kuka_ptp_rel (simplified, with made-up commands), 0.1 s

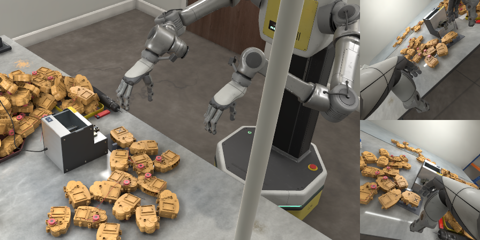R joints 61 32 -45 83 35 -80 66, 816 -141 138, 5 16 -99, 98 -21 2, 85, tips 10 0 134, 25 102 136, 6 102 136, -11 102 132. L joints 57 37 -41 104 42 -93 49, 711 137 153, -5 3 -100, -99 16 6, 82, tips 11 -2 134, 25 -100 136, 7 -100 136, -11 -101 131. Torso joints 615. Camera 1832 888 1116, -63 -52 -59, -67 74 7

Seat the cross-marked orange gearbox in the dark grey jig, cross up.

R: PTP_REL {A1 -0.41, A2 0.52, A3 0.39, A4 2.02, A5 0.02, A6 -1.28, A7 0.61}
R: GRIP(86.0)
